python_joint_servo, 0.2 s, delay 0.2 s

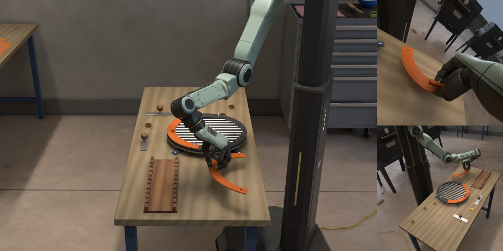R joints -76 33 59 34 -107 -112, 107 531 100, 0 1 -100, -97 -24 -1, 17, tips 15 36 149, 30 70 150, 8 74 152, -13 52 68. Torso joints 803. Base. Camera -556 2137 1140, 39 -80 -45, -90 -43 0
arm.servo_j([-1.332, 0.577, 1.022, 0.590, -1.871, -1.953])
arm.gripper.move(0.017)
arm.move_thumb(0.015, 0.036, 0.149)
arm.move_index(0.030, 0.070, 0.150)
arm.move_middle(0.008, 0.074, 0.152)
arm.move_ring(-0.013, 0.052, 0.068)
torso.move(0.803)
base.move(0.000, 0.000, 0.000)

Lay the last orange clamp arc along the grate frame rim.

arm.servo_j([-1.325, 0.610, 1.055, 0.624, -1.887, -1.847])
arm.gripper.move(0.002)
arm.move_thumb(0.022, 0.066, 0.138)
arm.move_index(0.028, 0.057, 0.145)
arm.move_middle(0.007, 0.058, 0.144)
arm.move_ring(-0.013, 0.051, 0.068)
